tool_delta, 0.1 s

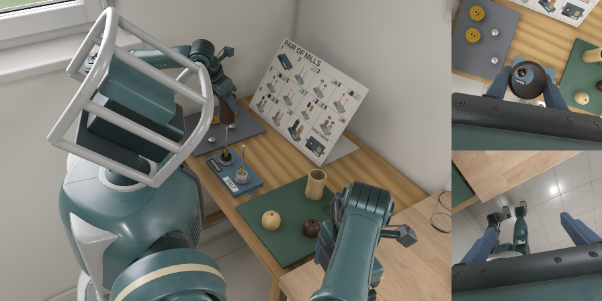R 204 653 394, 0 100 0, 32 0 -95, 110. L 16 719 1044, 34 90 27, 62 0 -79, 52. Base. Camera 977, 1 66 75, 100 -2 0

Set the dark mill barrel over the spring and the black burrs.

L497500505500500500491 B500500500
